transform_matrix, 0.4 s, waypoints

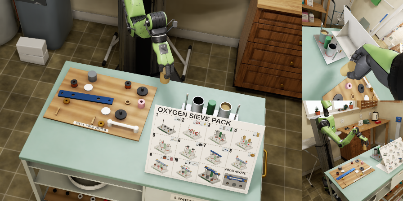R 622 -166 225, -1 0 -100, 100 -4 -1, 35, tips 15 21 124, 23 71 125, 6 71 125, -10 43 56. Base. Camera 1705 -696 1500, -58 25 -78, 35 94 4
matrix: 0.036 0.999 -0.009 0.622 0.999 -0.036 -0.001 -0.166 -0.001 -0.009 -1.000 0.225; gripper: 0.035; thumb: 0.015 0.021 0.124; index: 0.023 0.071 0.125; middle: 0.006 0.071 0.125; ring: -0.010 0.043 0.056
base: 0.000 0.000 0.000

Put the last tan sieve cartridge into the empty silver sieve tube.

matrix: -0.177 0.984 0.002 0.705 0.984 0.177 0.005 -0.085 0.004 0.002 -1.000 0.241; gripper: 0.020; thumb: 0.016 0.036 0.121; index: 0.023 0.065 0.124; middle: 0.006 0.065 0.124
